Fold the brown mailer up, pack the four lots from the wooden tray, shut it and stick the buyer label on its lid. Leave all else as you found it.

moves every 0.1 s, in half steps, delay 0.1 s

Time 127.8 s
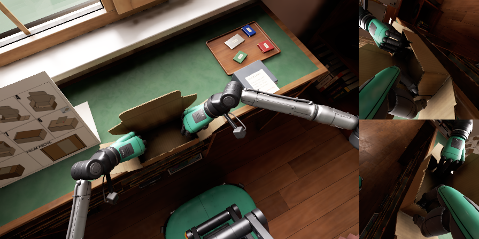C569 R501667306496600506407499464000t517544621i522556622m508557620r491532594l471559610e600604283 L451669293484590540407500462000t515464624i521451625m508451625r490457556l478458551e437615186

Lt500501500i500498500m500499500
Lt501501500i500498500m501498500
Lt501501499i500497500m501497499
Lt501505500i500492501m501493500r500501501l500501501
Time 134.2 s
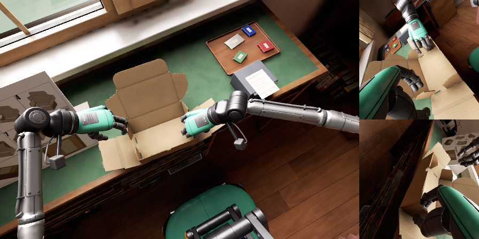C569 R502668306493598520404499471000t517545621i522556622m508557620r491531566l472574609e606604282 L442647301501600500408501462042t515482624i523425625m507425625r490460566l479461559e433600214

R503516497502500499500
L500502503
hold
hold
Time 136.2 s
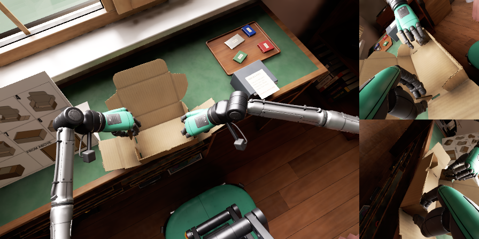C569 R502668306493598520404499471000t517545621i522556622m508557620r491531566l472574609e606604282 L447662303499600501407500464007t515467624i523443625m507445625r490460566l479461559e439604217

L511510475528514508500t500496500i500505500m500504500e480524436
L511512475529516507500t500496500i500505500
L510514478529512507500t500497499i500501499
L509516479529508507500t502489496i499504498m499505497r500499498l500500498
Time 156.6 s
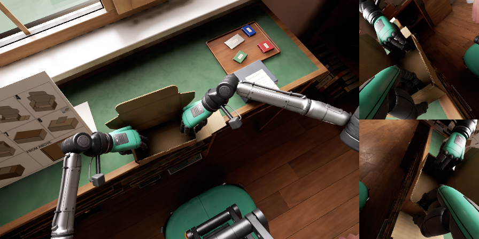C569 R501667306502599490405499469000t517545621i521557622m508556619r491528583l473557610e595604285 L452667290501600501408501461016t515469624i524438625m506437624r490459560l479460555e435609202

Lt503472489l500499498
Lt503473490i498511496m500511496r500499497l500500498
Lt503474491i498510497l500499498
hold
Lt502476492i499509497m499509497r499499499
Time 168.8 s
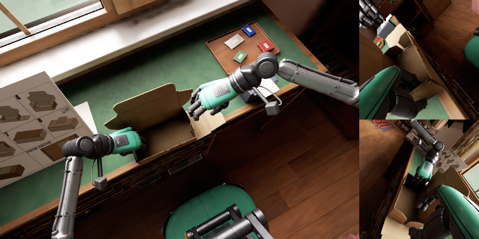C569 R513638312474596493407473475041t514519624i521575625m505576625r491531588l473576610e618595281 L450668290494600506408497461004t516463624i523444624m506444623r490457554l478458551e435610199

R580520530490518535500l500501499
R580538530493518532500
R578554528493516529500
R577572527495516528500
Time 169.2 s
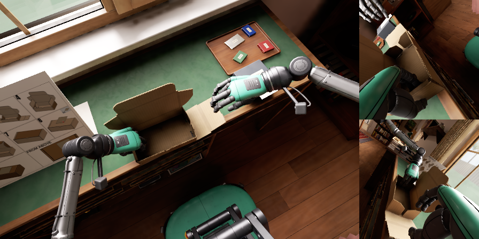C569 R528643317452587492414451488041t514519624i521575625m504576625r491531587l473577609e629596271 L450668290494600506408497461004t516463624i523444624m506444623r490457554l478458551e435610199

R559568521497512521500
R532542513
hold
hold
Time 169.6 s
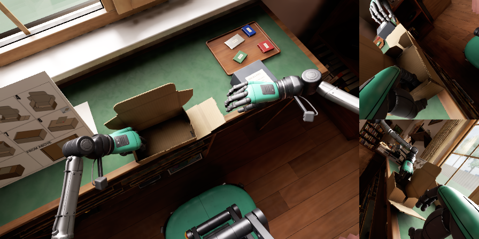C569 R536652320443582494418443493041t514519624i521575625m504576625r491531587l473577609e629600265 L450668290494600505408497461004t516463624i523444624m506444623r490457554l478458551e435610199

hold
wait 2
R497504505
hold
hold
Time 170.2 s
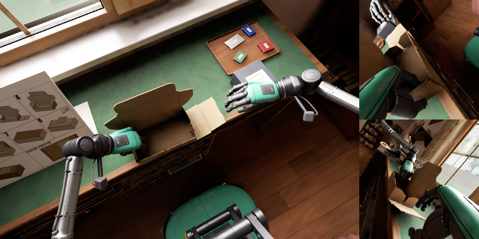C569 R536652320444582494418443493041t514519624i521575625m504576625r491531587l473577609e629600266 L450668290494600506408497461004t516463624i523444624m506444623r490457554l478458551e435610199

hold
R502534514499514493500t501500500i503500500m502500500r499509479l505470486
R503566526501528486500l507460460e499508493
R495574522500528484500l504473455
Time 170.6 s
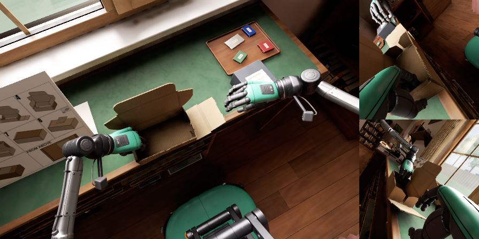C569 R536654321444583495417444495041t514519624i522575625m505576625r490533579l474566607e629601265 L450668290494600506408497461004t516463624i523444624m506444623r490457554l478458551e435610199

R485556513499520490500r500501499
R476534502500510497500r501500500l500500492
R474516493501504504500l501500498
R475498492501498507500r500501499l501500498
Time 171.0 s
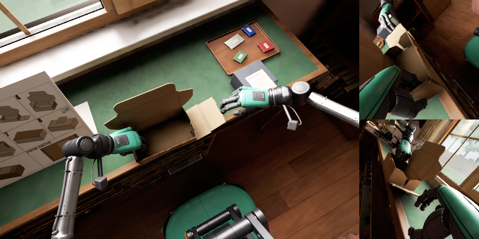C569 R533666324450586503414450508041t515519624i524575625m506576625r490540567l478538563e626605264 L450668290494600506408497461004t516463624i523444624m506444623r490457554l478458551e435610199

R475486492501492510500
R475478495502486509500l500500498
R475476495501480507500
R472472498498474504500
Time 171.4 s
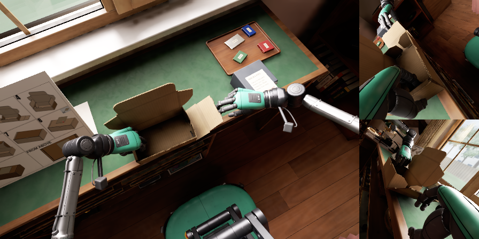C569 R529663322445583501417445503041t515519624i524575625m506576625r490540566l479539560e624606264 L450668290494600505408497461004t516463624i523444624m506444623r490457554l478458551e435610200

R467466499498470501500
R462464498498468501500
R456466495498466501500
R450470490497468500500e452496543
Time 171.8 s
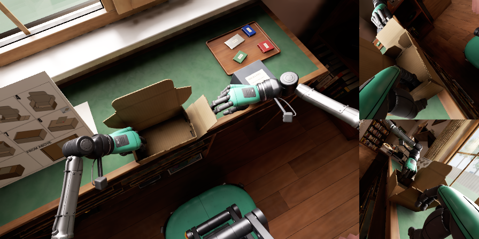C569 R523656320444582490419443487041t515519624i524575625m506576625r490540566l478539560e619606270 L450668290494600505408497461004t516463624i523444624m506444623r490457554l478458551e435610199

R444474487499472498500e454496539
R445486484500482500500e461500525
R442496481500490500500
R441500479
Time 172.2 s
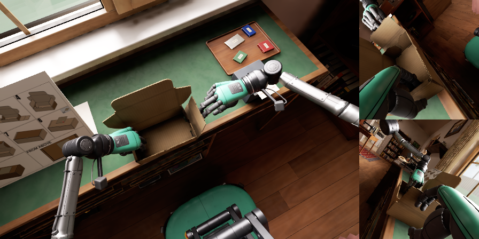C569 R513651317447582479423443472041t515519624i524575625m506575625r490540566l478539560e610606277 L450668290494600505408497461004t516463624i523444624m506444623r490457554l478458551e435610200

R441504479
R444516479m500500501
R449524480
R466522487
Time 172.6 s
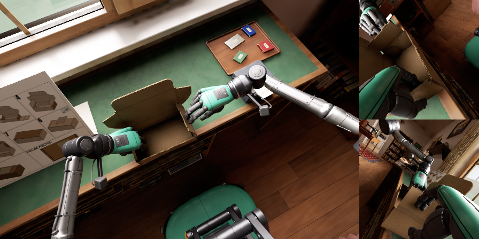C569 R502652312447582478423443471040t515519624i523573625m506575625r490540566l478539560e604609278 L450668290494600505408497461004t516463624i523444624m506444623r490457554l478458551e435609200

R483512496
hold
Rm500503501
R497504503m500504501
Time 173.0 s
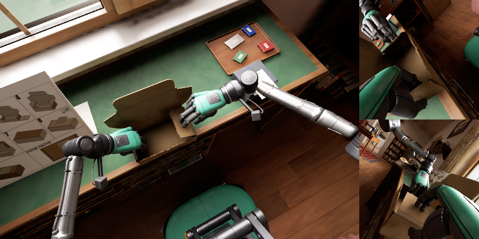C569 R498654310447582478423443471040t515519624i524575625m506573625r490540566l478539560e601610277 L450668290494600505408496461004t516463624i523444624m506444623r490457554l478458551e435609200

hold
R494508502502500493500m500504501
R488518502504500483500m500504501
R484522500508500475500
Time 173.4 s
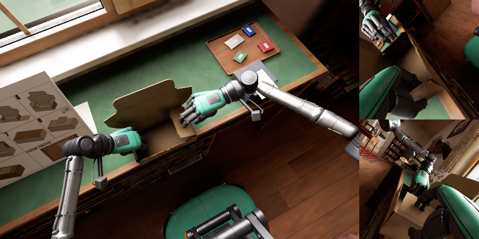C569 R498655310448583479423444471041t515519624i524575625m506574625r490540566l478539560e601610277 L450668290494600505408496461004t516463624i523444624m506444623r490457554l478458551e435609200

R483522499510500471500
R486518499511498470500
R489514499513498468500
R490510501513500468500
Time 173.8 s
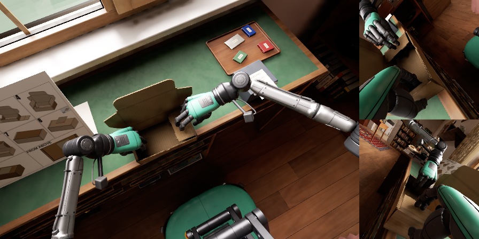C569 R496659309464592484414460468042t515519624i524575625m506578626r490540566l478539560e599607281 L450668290494600505408496461004t516463624i523444624m506444623r490456554l478458551e435609200

R492510499513500468500m501499500e488474529
R493510501508500475500
R495508504504500486500m500498499
Rm500498499
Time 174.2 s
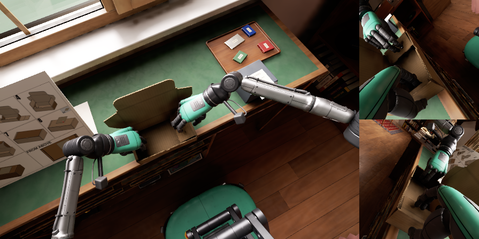C569 R495660309483598492408481465042t515519624i524575625m507578626r490540566l478539560e597603286 L450668290494600505408496461004t516463624i523444624m506444623r490456554l478458551e435610200

R498502504m500497500
hold
R497502503500500497500m499496500
R497508503502500490500
R496514501506500482500
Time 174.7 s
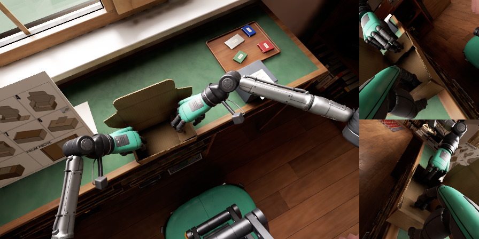C569 R495661309485599493408483465042t515519624i524575625m507577626r490540566l478539560e596603286 L450668290494600505408496461004t516463624i523444624m506444623r490456555l478458551e435610200

R494518502509500477500m499496499
R493516501509500477500
R496512501506500485500
Rm500499500
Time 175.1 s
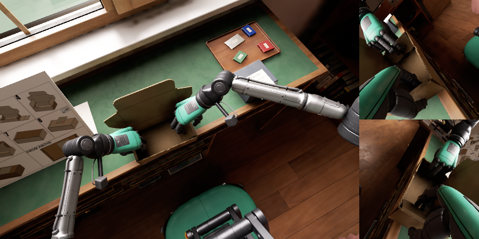C569 R495663309498600498407497464040t515519624i524575625m506574625r490540566l478539560e592601288 L450668290494600505408496461004t516463624i523444624m506444623r490456554l478458551e435610200

hold
R498502504m500500501
hold
R498506504503500500500t500505500i500495500m501501500
R497510503510500502500
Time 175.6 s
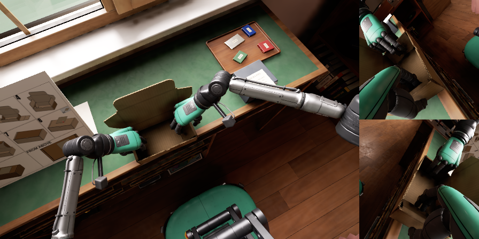C569 R495664309500600499407500464041t515519624i524575625m506574625r490540566l478539560e592601289 L450668290494600505408496461004t516463624i523444624m506444623r490456555l478458551e435610200

R500516503517500504500t500505500i500495500
R504518502518500506500t500505500i500501500
R507518502519500507500
R507516502519500507500t500504500
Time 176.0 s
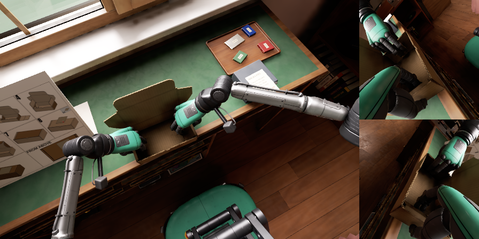C569 R496666310497599510407500464033t515526625i524573625m507575625r490540566l478539560e596602287 L450668290494600505408496461004t516463624i523444624m506444623r490456555l478458551e435610200

R507512502515500506500t500504500
R508510504t500505500
R508510504501500502500
R509508505498498504500t501505499i499496500m499498500
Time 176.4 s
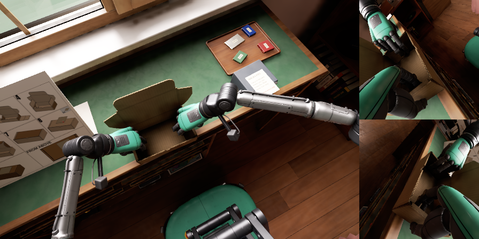C569 R496667310493598519407500464030t515529625i524575625m507575625r490541565l478539560e598602286 L450668290494600505408496461004t516463624i523444624m506444623r490456555l478458551e435610200

R511508507495498507500t501505498i499495499m499497499r500499500l500501499
R511506507493498511500t501505498i499493499m500496499r500500499l500501498
R511506507490498513500r500500499
R511506507490496516500t500504499m500497500r500500499l501500498
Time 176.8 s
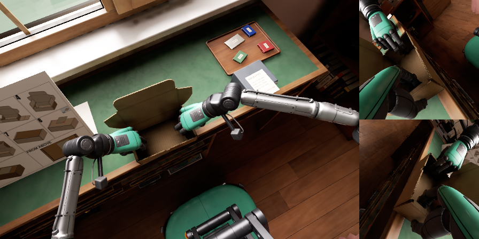C569 R497667310488598517407495463024t515534623i523573625m506573624r490541564l478540559e601602285 L450668290494600505408496461004t516463624i523444624m506444623r490456555l478458551e435610200

R509506508493498514500t500505499r500500499
Rt500505499m500497500r500500498
Rt501505498i500495499m500496499l500500499
R501504504t501506499i500493499m500495499
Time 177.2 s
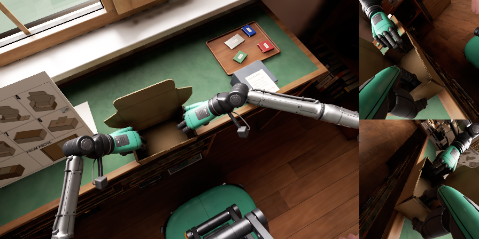C569 R499667311479597513409485462018t516538622i523572625m506571625r490541562l479540556e603603283 L450668290494600505408496461004t516463624i523444624m506444623r490456555l478458551e435610200

Rt501506498m500494498r500500499l500500499
Rt501507497i499492498m500494498
Rt501509497i499491498m500493498r500500499
Rt501510497i499490498m499492498l500501499
Rt501511496r500500499
Rt501512496i499490498m500492498
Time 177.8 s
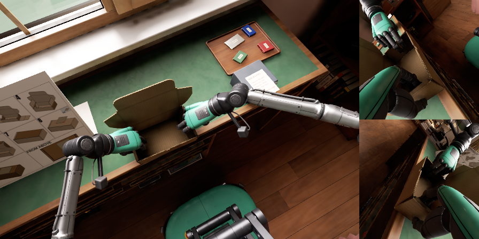C569 R499667311479597513409485462016t516539622i524571625m506570625r490541561l478540555e603603283 L450668290494600505408496461004t516463624i523444624m506444623r490456555l478458551e435610200

Rt501513495i499489497m500491497r500500499
Rt502514494l501500499
R503502503501498502500t502515494i499488497m499490497r500500499
R503500503505498506500
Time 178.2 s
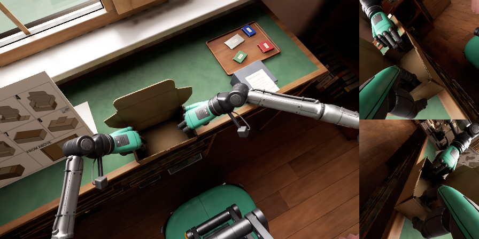C569 R499667311478597513409485461015t516540622i524570625m506570625r490541560l479541554e604603283 L450668290494600505408497461004t516463624i523444624m506444623r490456555l478458551e435610200

R503498503504498507500t502517493i499487497m500489496
R503498503502500506500t502518492i498486497m500489496r500501499l500500499
Rt502519492m500488496
R500500503501500502500t502520491i498486496m499488496
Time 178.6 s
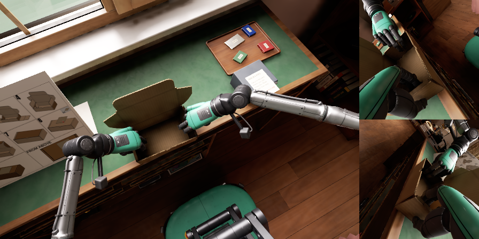C569 R499666311474595516410482460012t516541622i523568625m506568625r490542559l479541553e605603282 L450668290494600505408497461004t516463624i523443624m506443623r490457554l478458551e435610200

Rt503521490i499485495m499487495r500500499
Rt503522490
Rt503523489i498486496m500487495l500501499
Rt503525488i498486496r499500498
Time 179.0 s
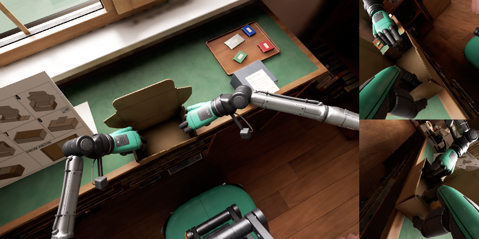C569 R499666311474595516410482460010t516541622i524566624m506566624r490543559l479541553e606603282 L450668290494600505408497461004t516463624i523444624m506444623r490456554l478458551e435610200

Rt503526487i498485496m499487495
Rt503527486m499487495
Rt503529485i498485495m499486494
Rt504530484i498484495m500486494l500500499
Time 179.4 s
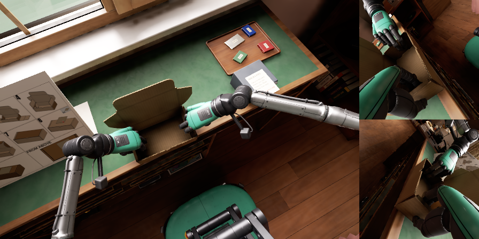C569 R499666311474595516410482460007t516542622i523564625m506564624r489543558l478542552e606603282 L450668290494600505408497461004t516463624i523444624m506444623r490456554l478458551e435610200

Rt504531482m500486493r500500498
Rt504532482i498486495m499487494
hold
hold
hold
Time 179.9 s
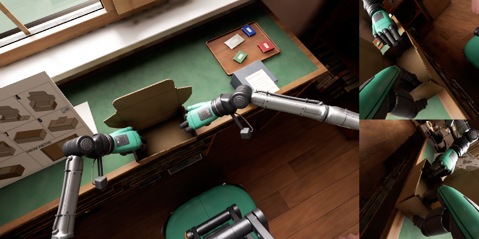C569 R499666311474595516410482460003t516543622i522561624m505562624r490543557l478542551e606603282 L450668290494600505408497461004t516463624i523444624m506444623r490457554l478458551e435610200

R500502503504500502500
R501502502509500505500
R500502500512502505500e516494497
R500502500512502505500
R498502501508500504500t503528484i499487495r500500499
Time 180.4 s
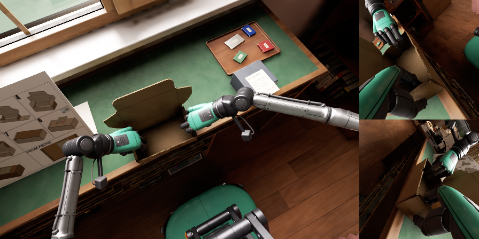C569 R499666311472594521410482459003t515544622i522562625m505562624r490543557l478542551e608603282 L450668290494600505408497461004t516463624i523443624m506443623r490457554l478458551e435610200

R498502501t502523488i500490496m500490495
Rt502521490i500490497m501490496
hold
hold
hold
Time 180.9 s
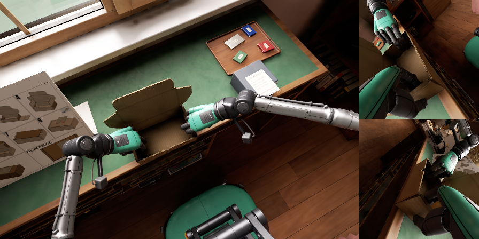C569 R499666311470592525411482458004t516544622i524562625m507563625r490543556l478542551e609602281 L450668290494600505408497461004t516463624i523444624m506444623r490457554l478458551e435610200

R497504503491502489500t500517492i498492497m499492496
R493508504484504477500t500515494i499493498m499493497
R491510505478506471500
R492510506480506470500t500514494i500494499m499494498
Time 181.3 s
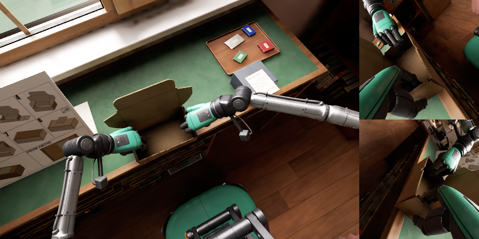C569 R499666311479596519409488461004t516543623i523562625m506563624r490543556l478542551e606602283 L450668290494600505408496461004t516463624i523444624m506444623r490456555l478458551e435610200

R492514506483504470500t501516493
R492520506484502472500t501518492i499494498
R495526507486502478500t501519491m500495498
R498530507487502485500t502518492i499493497m500494497
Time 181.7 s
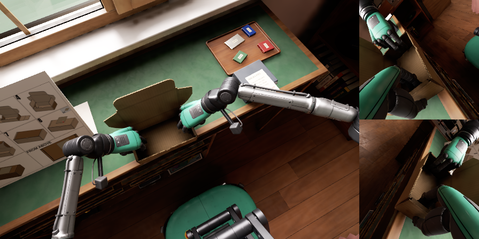C569 R499666311497600509407500463004t515541623i524561625m506561624r490543554l478542551e598601287 L450668290494600505408496461004t516463624i523443624m506443623r490456555l478458551e435609200

R500532506t502518493i499494498m500495498
hold
Rt502518493
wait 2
R501520504t503524489i499493497m500494497 L497512500t502476490i499508497m499508496
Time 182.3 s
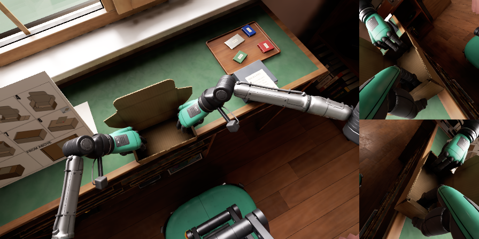C569 R498666311500600507407503464005t515540624i523559624m506560623r490543554l478542551e595601288 L450668290494600505408496461004t516463624i523443624m506443623r490456555l478458551e435609200

R500508506t503525488i499492497m500493497 L497502503t502475489
R493500504493500495500t503525488 L493494501496498498500t502474489i498510497m499509496
R486492502495498497500 L488488495499496498500i498510496
R479492497496496498500 L483488489499494498500
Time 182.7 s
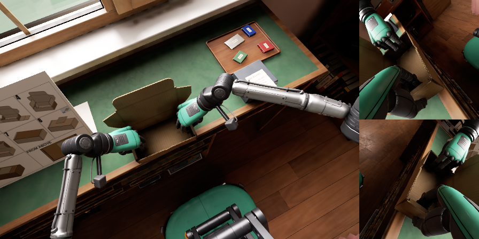C569 R498666311502600506407504463004t516541623i524560624m506560623r490543555l478542551e594600289 L449668290494600503408496460004t516462624i523443624m505443624r490457556l478458551e434609200

R474494493497494500500 L480490483499492498500m500510495
R469494494500494500500t502516493i498494498m499495498 L477492482499492498500
R471496493500494500500t502516494 L479496484502492499500
R482498497500496500500i499494498 L488500492
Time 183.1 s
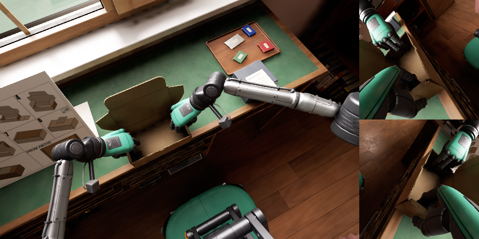C569 R492665310502600505409504459004t515541623i523560624m506561624r490543555l478542551e588600289 L445666286495600503411497455004t516462624i523443624m506443624r490457556l478458551e432608195

Rt502517493
Rt502516493 L501498502
Rt502519492i499493498m500494498
Rt503521490i499492497m500492496
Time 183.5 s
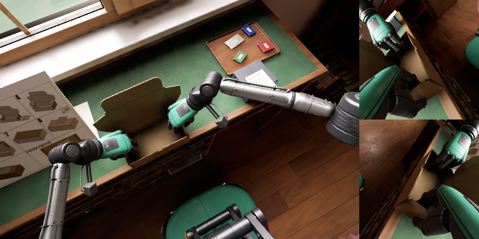C569 R491665310502600505409504458004t515541623i523560624m506561624r490543555l478542551e587600289 L444666286495600503411497454004t516462624i523443624m506443624r490457556l478458551e432608195

Rt503524489i498490496m500491496 B502497500
Ri498489496m500490496 B508487500
Rt503524489 B516474500
R502502506 L506500508498500501500 B524461500
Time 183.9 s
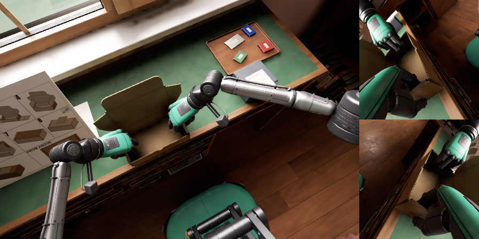C569 R492664312502600506409505458004t515541623i523560624m506561623r490543555l478542551e588600291 L445666288495600504411498454004t516462624i523443624m506443624r490457556l478458551e433608197

Rt502517493i499493498m500494498 B529453500
B531448500
Rt503520492m499493497 B530451500
Rt503522490i499491497m499491496 B526457500
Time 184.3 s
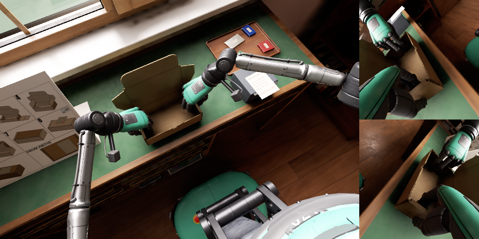C569 R505665332502600505409504458004t515541624i523560624m506561624r490543555l478542551e599600309 L458666308495600503411496454004t516462624i523443624m506443624r490457556l478458551e444608214

Rt504525488i499490496m499490495 B520468500
L498500494 B511481500
hold
hold
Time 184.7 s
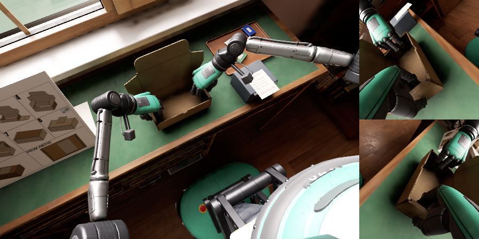C569 R512665344502600505409503458004t515541624i523560624m506560623r490543555l478542551e607600322 L465666320494600502411496455004t516462624i523443624m506443624r490457556l478458551e452608228

hold
hold
hold
hold
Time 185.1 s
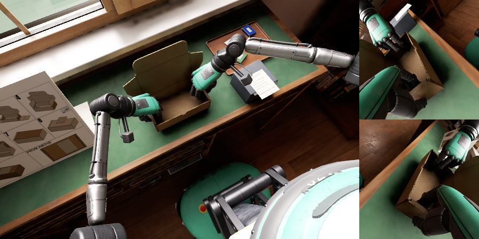C569 R511664342502600505409504458004t515541623i523560624m506560623r490543555l478542551e607600322 L464666318495600503411497454004t516462624i523443624m506443624r490457556l478458551e452608227

hold
hold
R499504498 L499504498
R500510500 L500510500
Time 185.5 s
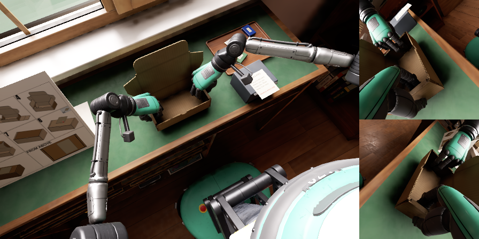C569 R511665342502600505409504458004t515541623i523560624m506561623r490543555l478542551e607600322 L464666319495600503411497454004t516462624i523443624m506443624r490457556l478458551e452608228

R501514502t503521491i499491497m500492496 L501512502
R502512499t502518493i499493498m500493497 L501512502
R502512499t503521491i499492497m500492497 L502508499
Rt503524489i498491496m500491496
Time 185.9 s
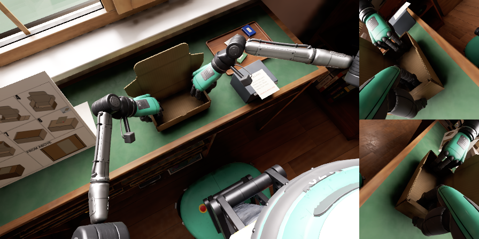C569 R511666342501600506409504458004t515541624i523560624m506560623r490543555l478542551e607601322 L464668319494600503411497455004t516462624i523443624m506443624r490457555l478458551e453609228

Rt504525488i498490496
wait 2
R500506500t502513495i500495498m500495498 L501502502t501487495i499505498m500505497
Rt500499500i501500500m500499500 L503500503t501500500i500501500m500501500
R497504500i500501500m500501500 Lt500501500i500499500m500499500
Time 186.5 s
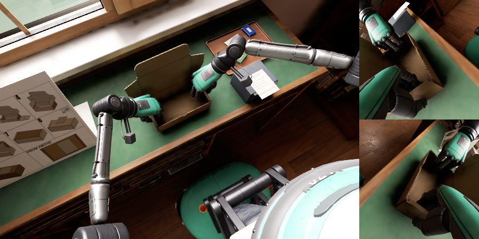C569 R511666342501600506409504458005t515540624i523560624m506560623r490543555l478542551e607601322 L465668318494600504411496455005t516463624i523443624m506443624r490457555l478458551e453609227

Rt500499500i499502500m500502500 L503498503t500501500i500498500m500498500
R499502498t500499500i499503500m500503500 L503498503t500500499i500497500m500497500
R497494497t500499499i500503500m500503500 L504492502t500501499i500497500m500497500
R499466496497502500500t500488499i501510501m500509501r500500503l501498502 L502464499497496497500t499509500i500491501m500491501r500501502l501501503
